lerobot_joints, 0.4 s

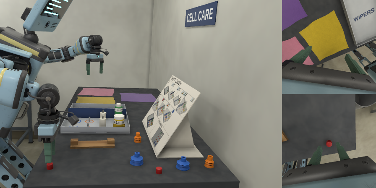R joints 99 123 -88 124 91 -75 11, 213 -572 50, 0 0 -100, -17 -99 0, 46. L joints 115 51 -67 108 -83 111 -172, 469 268 207, 0 -1 -100, -77 -64 1, 110. Torso joints 409. Base. Camera 251 -1420 462, 30 93 -22, 95 -30 5
{"right_j1.pos": 99.4, "right_j2.pos": 122.6, "right_j3.pos": -87.7, "right_j4.pos": 123.7, "right_j5.pos": 91.2, "right_j6.pos": -74.9, "right_j7.pos": 10.8, "right_grip.pos": 42, "left_j1.pos": 115.4, "left_j2.pos": 51.3, "left_j3.pos": -66.7, "left_j4.pos": 107.9, "left_j5.pos": -82.9, "left_j6.pos": 111.3, "left_j7.pos": -172.5, "left_grip.pos": 100, "t1.pos": 408.9, "forward.pos": 0.0, "left.pos": 0.0, "turn_left.pos": 0.0}

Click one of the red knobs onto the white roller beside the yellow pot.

{"right_j1.pos": 99.7, "right_j2.pos": 122.4, "right_j3.pos": -89.0, "right_j4.pos": 123.7, "right_j5.pos": 90.4, "right_j6.pos": -74.1, "right_j7.pos": 11.0, "right_grip.pos": 39, "left_j1.pos": 115.4, "left_j2.pos": 51.3, "left_j3.pos": -66.7, "left_j4.pos": 107.9, "left_j5.pos": -82.9, "left_j6.pos": 111.3, "left_j7.pos": -172.5, "left_grip.pos": 100, "t1.pos": 408.8, "forward.pos": 0.0, "left.pos": 0.0, "turn_left.pos": 0.0}
